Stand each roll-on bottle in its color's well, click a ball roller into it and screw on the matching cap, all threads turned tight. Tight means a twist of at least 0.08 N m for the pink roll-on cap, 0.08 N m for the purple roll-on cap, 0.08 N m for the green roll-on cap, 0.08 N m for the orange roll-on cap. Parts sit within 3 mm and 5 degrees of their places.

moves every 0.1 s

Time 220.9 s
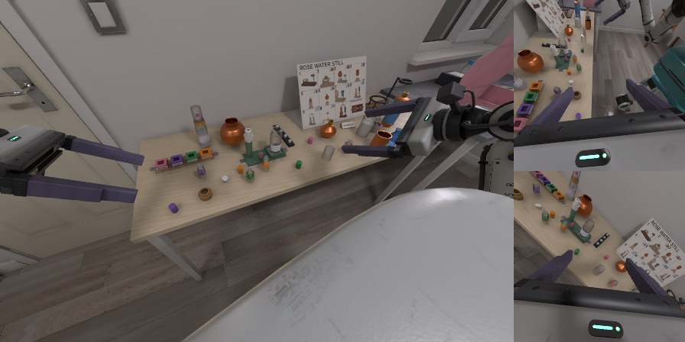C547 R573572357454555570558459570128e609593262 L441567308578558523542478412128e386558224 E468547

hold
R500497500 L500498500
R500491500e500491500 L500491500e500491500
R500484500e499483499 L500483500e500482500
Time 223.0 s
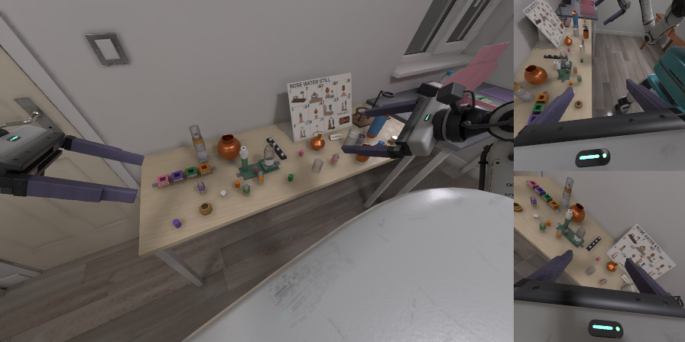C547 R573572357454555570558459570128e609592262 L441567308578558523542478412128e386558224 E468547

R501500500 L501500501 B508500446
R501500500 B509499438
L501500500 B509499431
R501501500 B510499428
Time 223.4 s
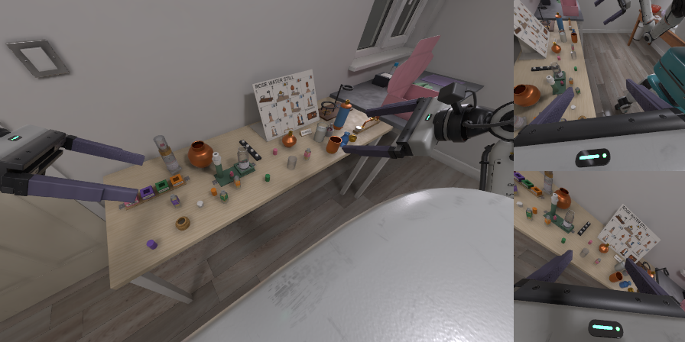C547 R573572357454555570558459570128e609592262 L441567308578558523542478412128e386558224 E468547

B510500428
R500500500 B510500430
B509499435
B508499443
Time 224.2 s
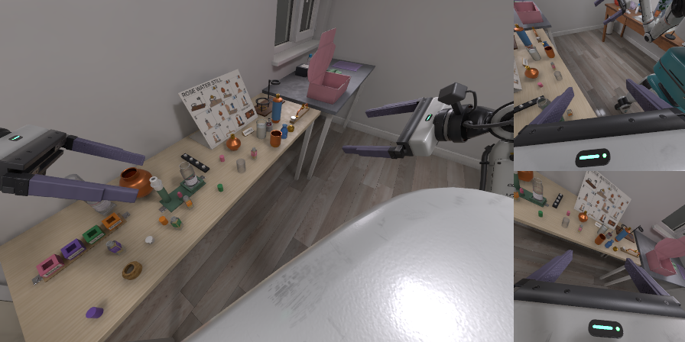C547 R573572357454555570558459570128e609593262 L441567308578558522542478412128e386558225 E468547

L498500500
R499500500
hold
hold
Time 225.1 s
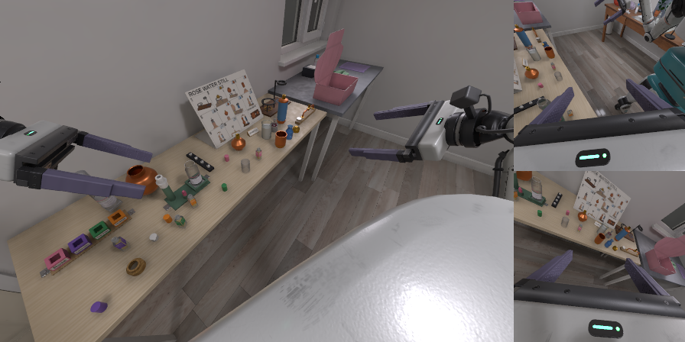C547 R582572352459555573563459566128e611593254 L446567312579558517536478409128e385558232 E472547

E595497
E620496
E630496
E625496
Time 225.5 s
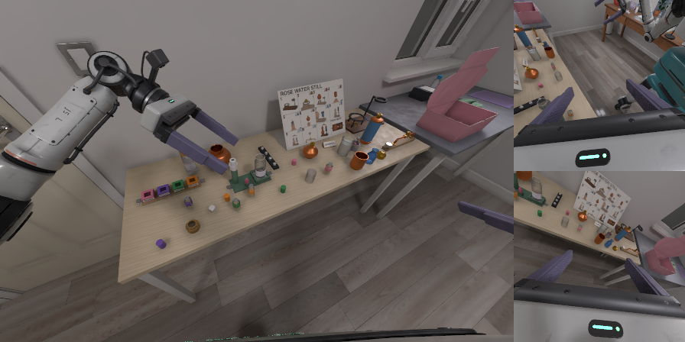C546 R631573298500555584587459527128e609593198 L493567329578558476487478403128e401558289 E501546

E605497
E573498
hold
hold
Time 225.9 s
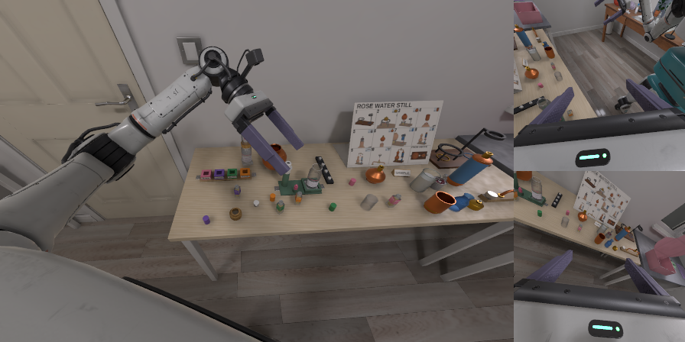C545 R645573254525555580591459499128e594593167 L524567326567558454458478412128e424559317 E519546

hold
hold
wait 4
L502499499500500498500
L506497498500500496500
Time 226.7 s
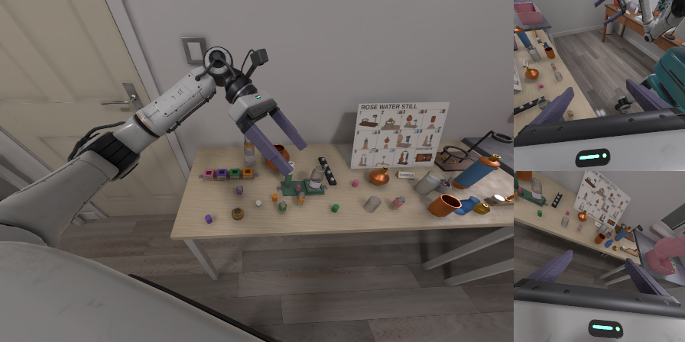C545 R646573253526555579591459498128e593593166 L525567326567558453457478412128e425559317 E520546

L510496496500500494500e498501499
L514494494500500491500e496501499
L516491493500500488500e495503498
L518490493499499486500e495506497
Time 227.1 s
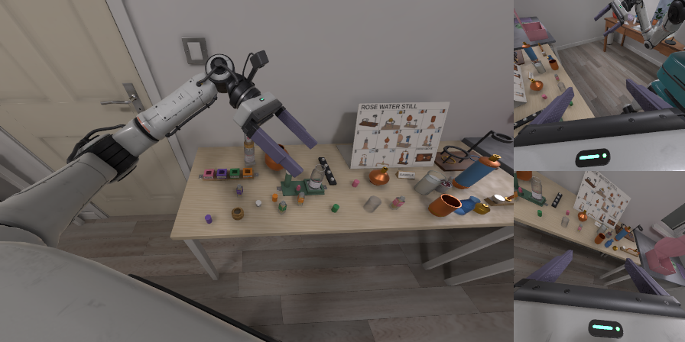C545 R646573253526555579591459498128e593593166 L531564323574548453454484413128e424560317 E520546

L521487493499498484500e494506496
L522485492499497483500e494507496
L522483494499495482500e493508495
L521482496498493481500e492509494
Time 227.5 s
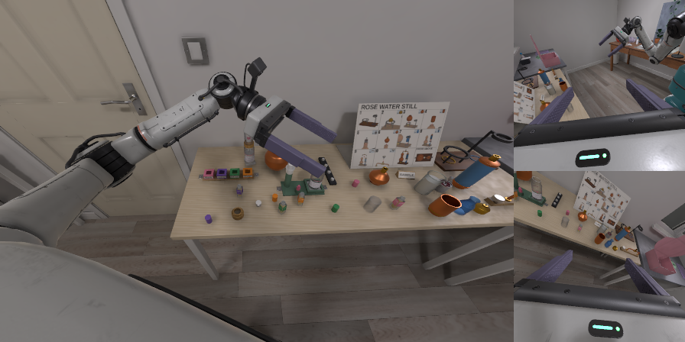C545 R646573253526555579591459498128e593593166 L541558320586528456456495410128e421563315 E520546

L519481500497491481500e491508494
L517483504497489482500e491507494
L515486508496487483500e491509493
L512490513495484485500e491510492
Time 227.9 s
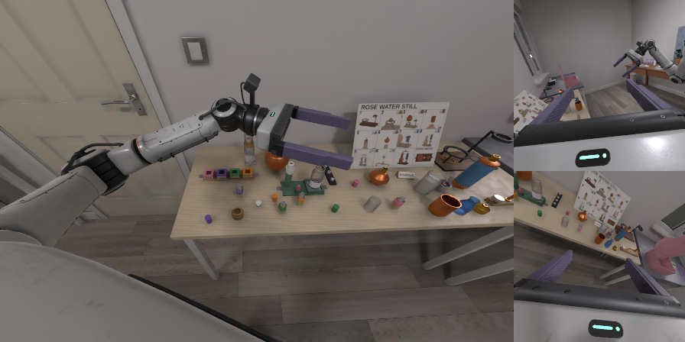C545 R646573253526555579591459498128e593593166 L549550322595501470470501405128e417566312 E520546

L508497518494481489500e490509491
L504504523494480492500e489508491
L500513525494479495500e490509491
L497523526493478500500e490508491
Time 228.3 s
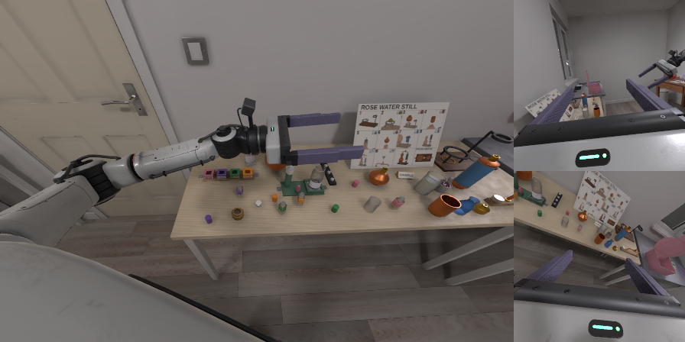C545 R646573253526555579591459498128e593593166 L551552331599487500500495400128e413570308 E520546

L492532525493478504500e490507491
L488540523493478507500e490506492
L484549520492479511500e491506492
L480553514492482514500e491505492
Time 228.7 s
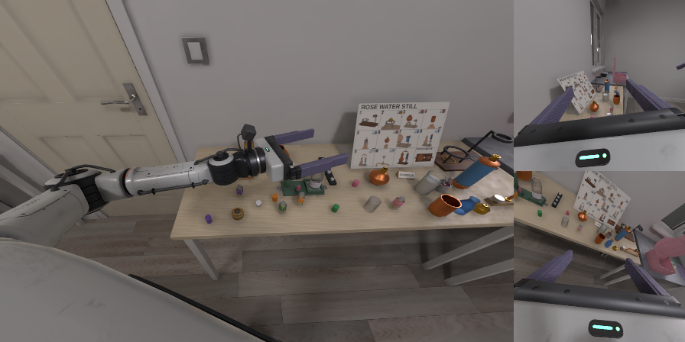C545 R646573253526555579591459498128e593593166 L547567340595496530529486405128e408573304 E520546

L476556507493484516500e491503492
L474557502493486518500e492502493
L473555497493489519500e493502494
L472551492493491518500e493502495
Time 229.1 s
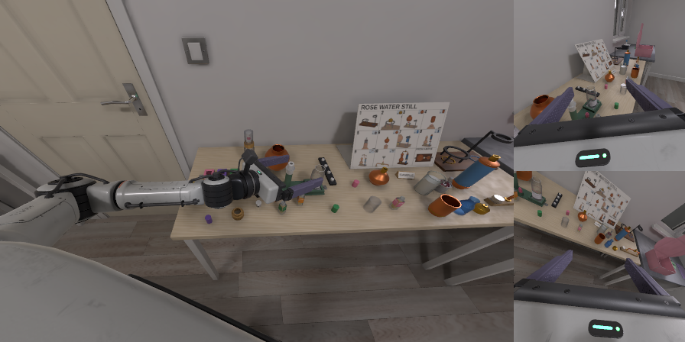C545 R646573253526555579591459498128e593593166 L534595342582527551556488418128e405575301 E520546

L472546490494493517500e494501495
L474540488495495516500e496501496
L477533487495496514500e497501497
L480526489496497512500e497501497
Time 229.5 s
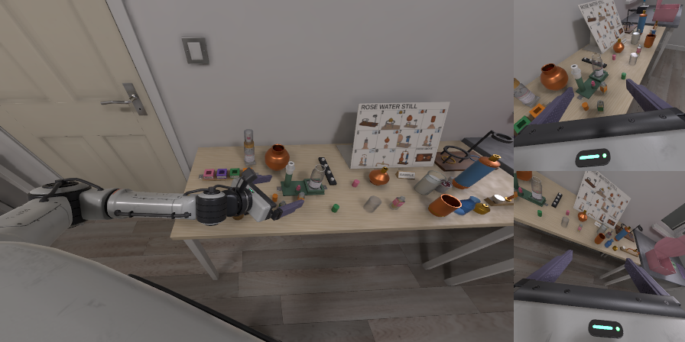C545 R646573253526555579591459498128e593593166 L523612336568549555565496424128e402575299 E520546

L485519491497498509500
L490513494498499506500
L495506497
hold
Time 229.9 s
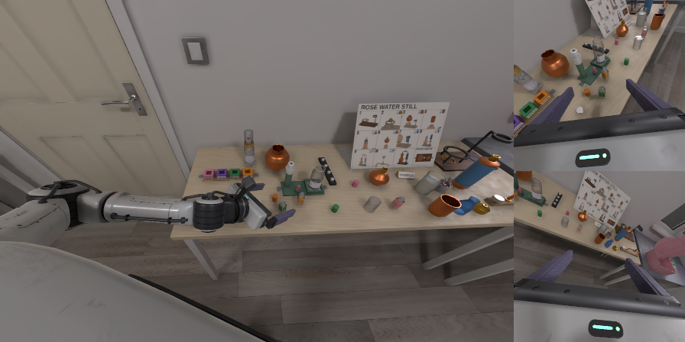C545 R646573253526555579591459498128e593593166 L518618334561557554566500425128e401576298 E520546

hold
hold
L505509504499502501460
L510518508498504502460
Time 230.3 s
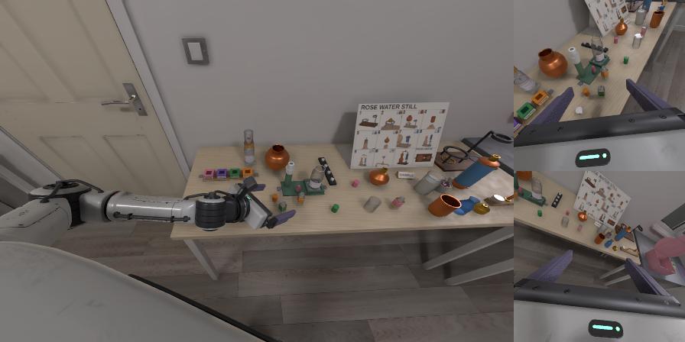C545 R646573253526555579591459498128e593593166 L519621335562558552565500424128e402576298 E520546

L510522508498504502460
L507521506498503502500
L503513503
L500504501500500500460
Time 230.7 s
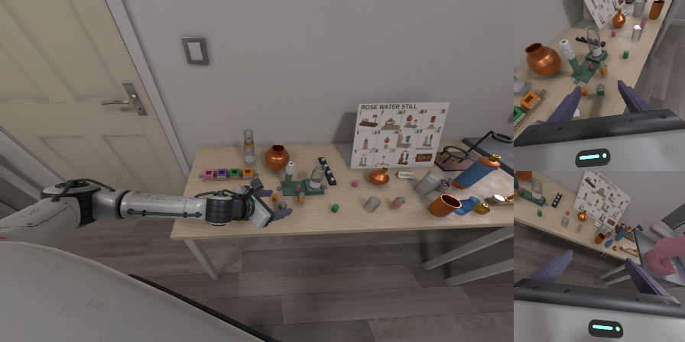C545 R646573253526555579591459498128e593593166 L522628337563561549562500421088e405577300 E520546

L500501500500500500460
L500500500500500500478
hold
hold
hold
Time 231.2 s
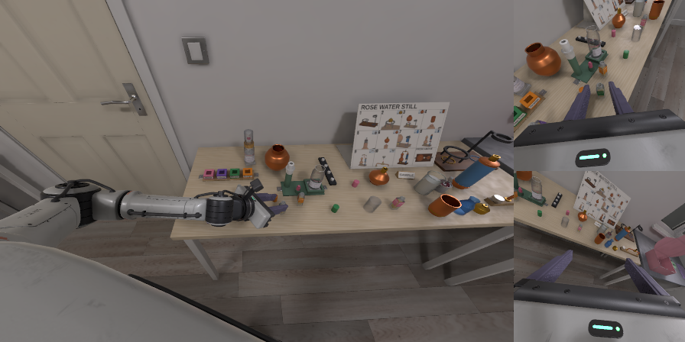C545 R646573253526555579591459498128e593593166 L522628337563561549562500421046e405577300 E520546

L502504502500501500500
L505510504500502500500
L508516506500504500500
L510519506500505500500
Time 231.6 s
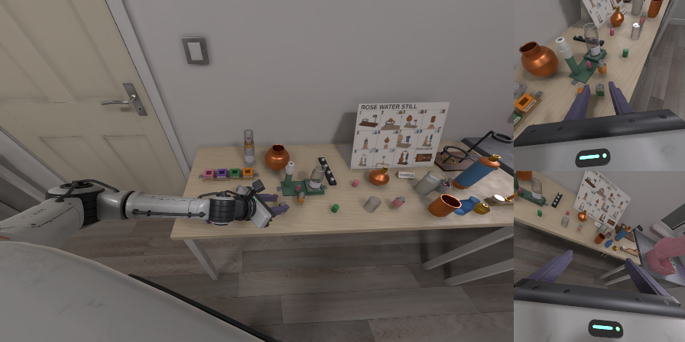C545 R646573253526555579591459498128e593593166 L524633339564561547559500419046e407578300 E520546

L509517506500504500500
L508513505500504500500
L506511504500503500500
L504509504500502500500
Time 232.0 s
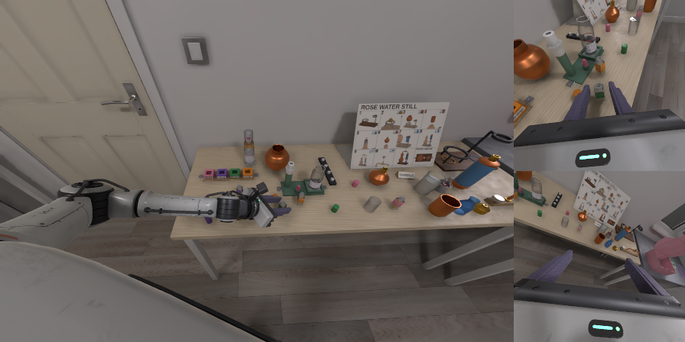C545 R646573253526555579591459498128e593593166 L527639341567561543555500416046e410579302 E520546

L502505502
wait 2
L500500500500500500460
L500500500500500500460
L500500500500500500460
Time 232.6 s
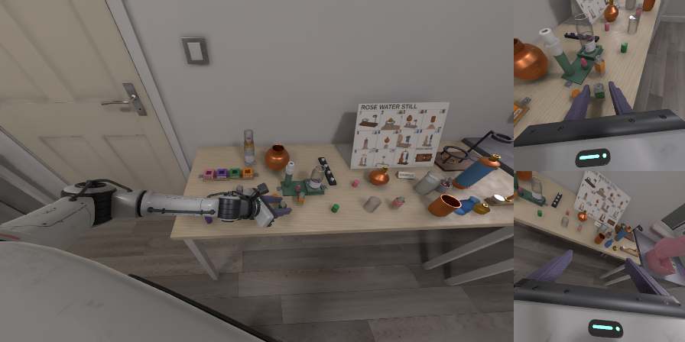C545 R646573253526555579591459498128e593593166 L528640341567561542553500415046e411579302 E520546

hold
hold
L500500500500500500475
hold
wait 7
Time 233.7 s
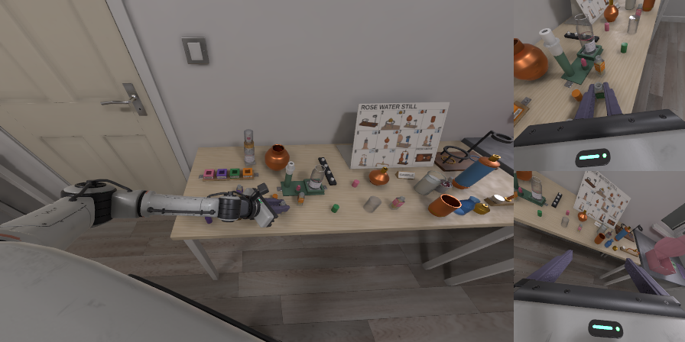C545 R646573253526555579591459498128e593593166 L528640341567561542553500415021e411579302 E520546

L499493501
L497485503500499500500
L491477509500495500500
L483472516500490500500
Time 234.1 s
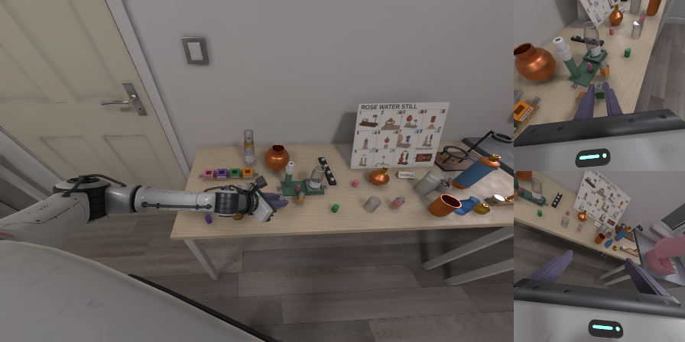C545 R646573253526555579591459498128e593593166 L525633344565561546558500419022e409576303 E520546

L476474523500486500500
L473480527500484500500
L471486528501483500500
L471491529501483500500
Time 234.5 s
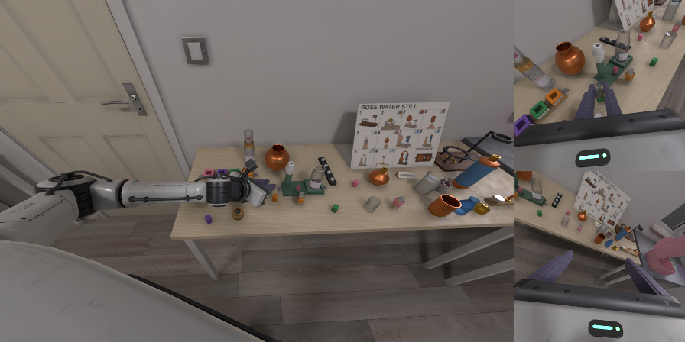C545 R646573253526555579591459498128e593593166 L514625354554560559574500433021e405573302 E520546

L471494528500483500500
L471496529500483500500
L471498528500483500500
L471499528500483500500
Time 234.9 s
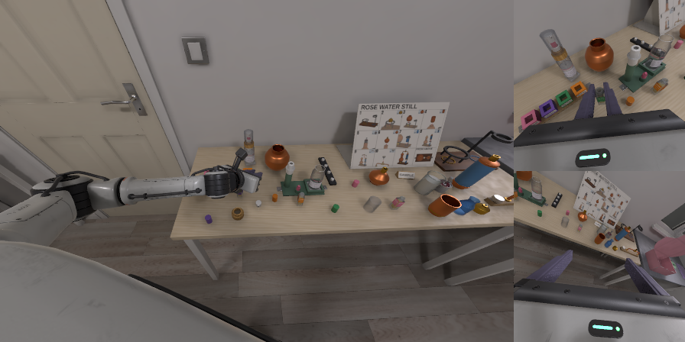C545 R646573253526555579591459498128e593593166 L500623368535561572590500457021e404573301 E520546

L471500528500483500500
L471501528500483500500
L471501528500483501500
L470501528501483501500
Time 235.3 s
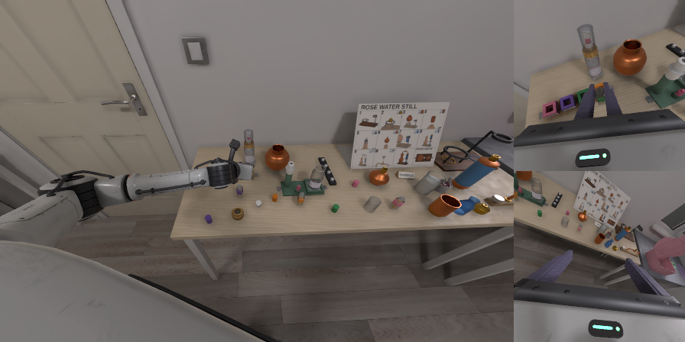C545 R646573253526555579591459498128e593593166 L488624379517561577598500478021e406574302 E520546

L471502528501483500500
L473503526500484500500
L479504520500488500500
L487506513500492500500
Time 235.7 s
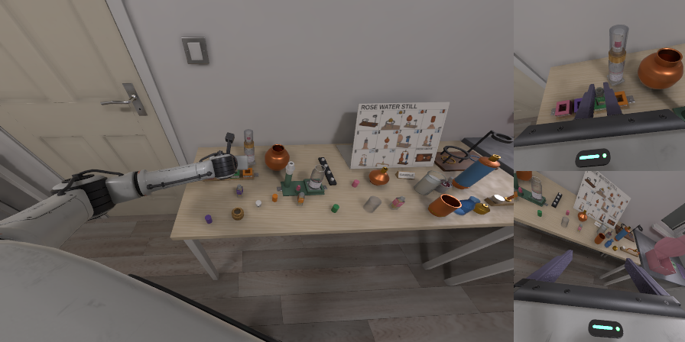C545 R646573253526555579591459498128e593593166 L476625391498561580600500502021e410576304 E520546

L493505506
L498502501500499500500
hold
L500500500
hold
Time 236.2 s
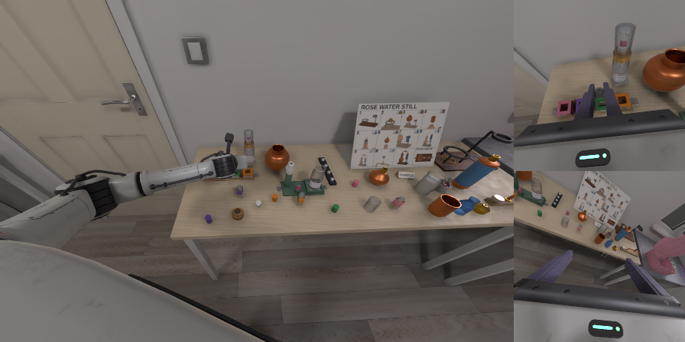C545 R646573253526555579591459498128e593593166 L475626392496561579600500505021e411576304 E520546

L500502500
L500504499
L500506499
L500506499499500500500
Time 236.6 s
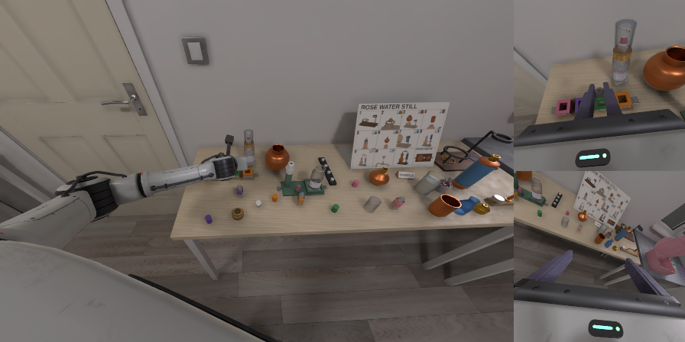C545 R646573253526555579591459498128e593593166 L475628392496561579600500505021e411577304 E520546

L500506499
L500505500
L500506499
L500508499
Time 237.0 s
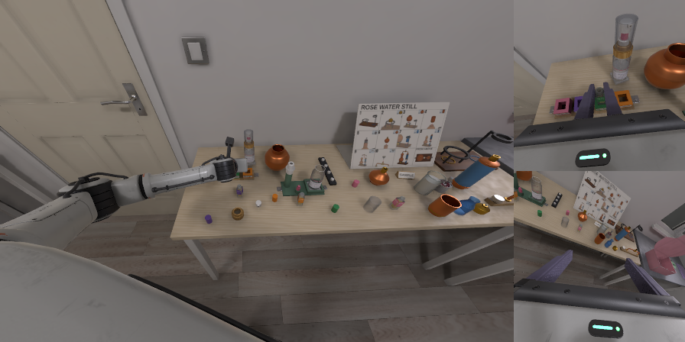C545 R646573253526555579591459498128e593593166 L475630392496561579600500505021e412577303 E520546

L500507499
L500506499
L500506499
L500506499
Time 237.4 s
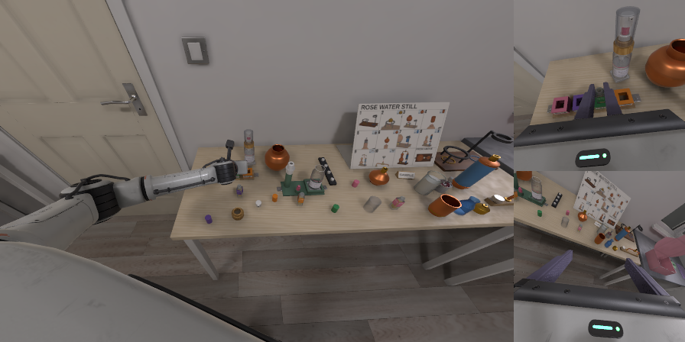C545 R646573253526555579591459498128e593593166 L475633392496561579600500505021e412578303 E520546

hold
hold
L500500499499500500515
hold
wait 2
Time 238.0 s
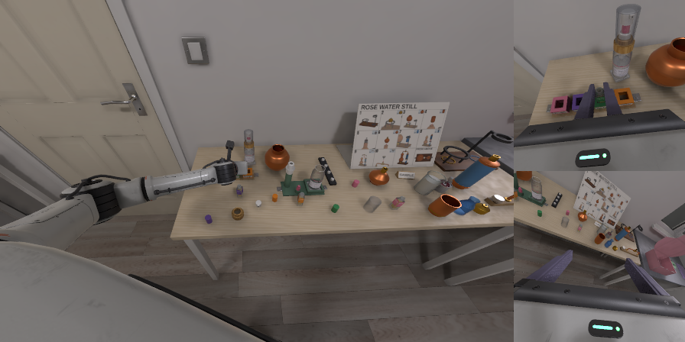C545 R646573253526555579591459498128e593593166 L475634392496561579600500505029e412579303 E520546

hold
hold
hold
L500494499
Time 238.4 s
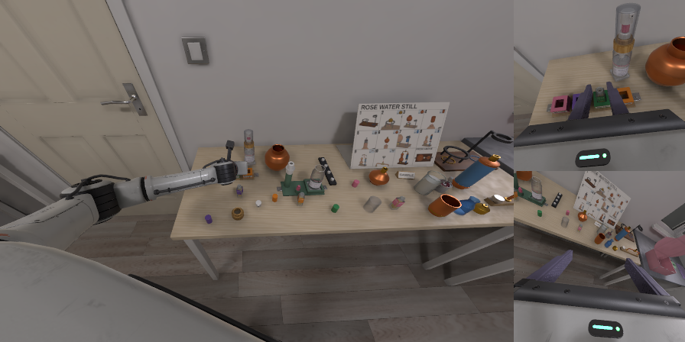C545 R646573253526555579591459498128e593593166 L475634392496562579600500505036e412579303 E520546

L501485497
L502481487500503500500
L505482473500507500510
L507488460501509500500
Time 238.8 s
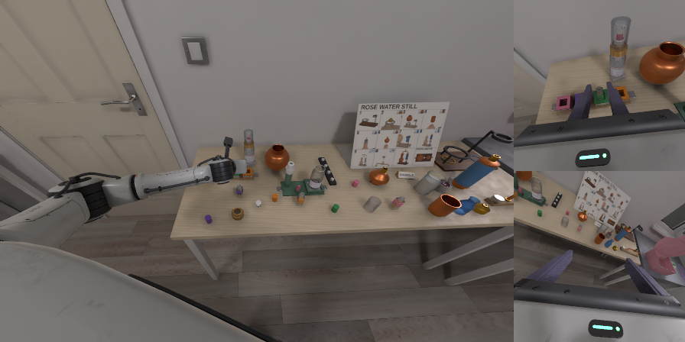C545 R646573253526555579591459498128e593593166 L476626385500561579600500500036e407576302 E520546

L509496452501510500500
L510501449500511501500
L510504449500511500500
L508507457500510500500
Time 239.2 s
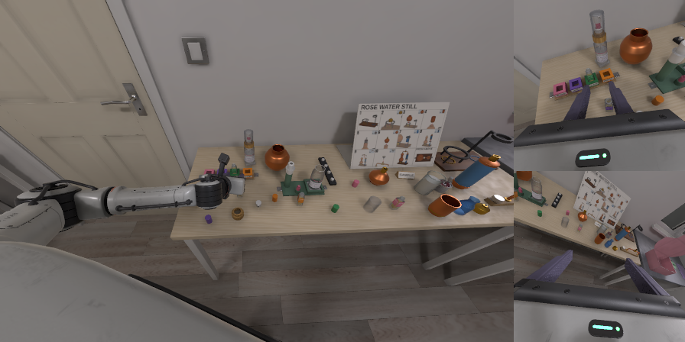C545 R646573253526555579591459498128e593593166 L480625366511561579599500485046e398575296 E520546

L506509470500507500500
L504508484500504500500
L502504494
hold
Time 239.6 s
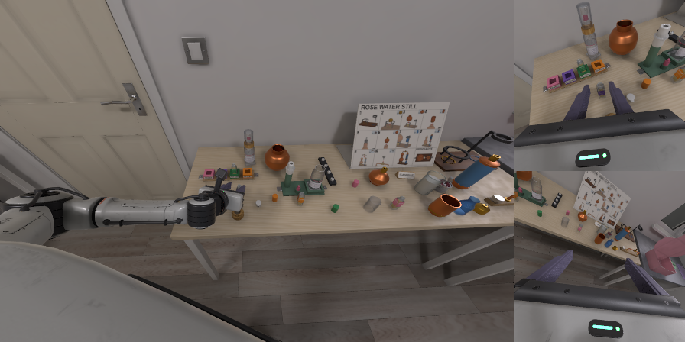C545 R646573253526555579591459498128e593593166 L482629355519560577597500476046e396576293 E520546

hold
L500504503499499500500
L501510506
L503515510500498500500
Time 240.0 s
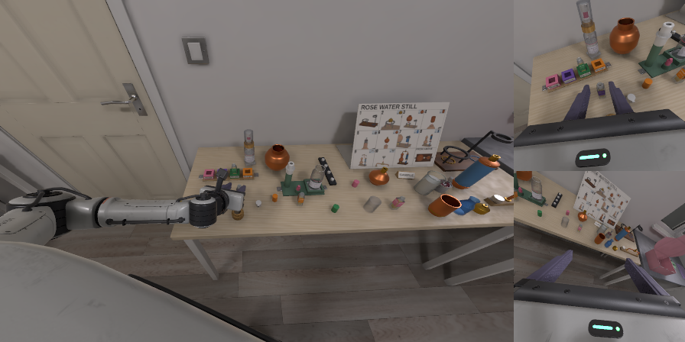C545 R646573253526555579591459498128e593593166 L482631356518561577597500477046e397576293 E520546

L503519511500497500500
L503518510500497500500
L502514509
L502511507500499500500
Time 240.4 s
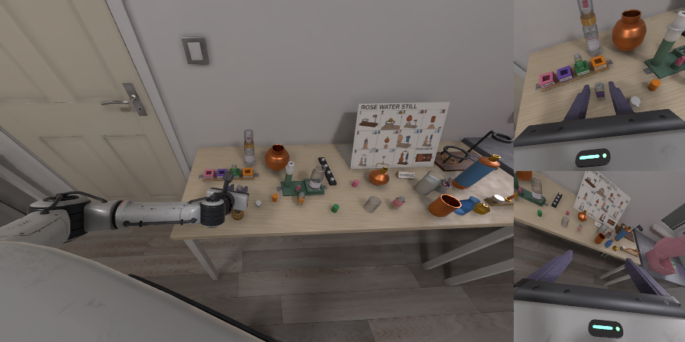C545 R646573253526555579591459498128e593593166 L483637360515561578598500481046e401581294 E520546

L502509505500499500500
L501505502
hold
hold
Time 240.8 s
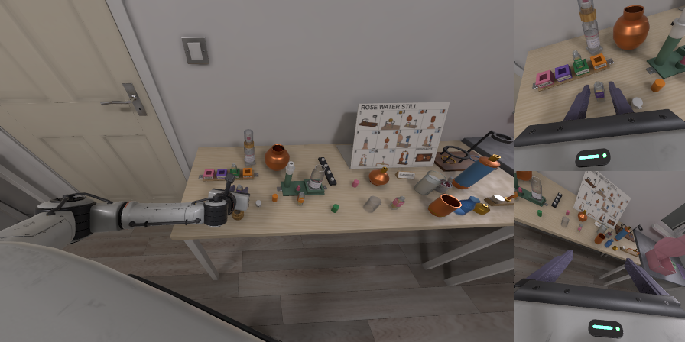C545 R646573253526555579591459498128e593593166 L484641362514561578598500482046e403582294 E520546

L500500500500500500460
L500500500500500500460
L500500500500500500460
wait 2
L500500500500500500475
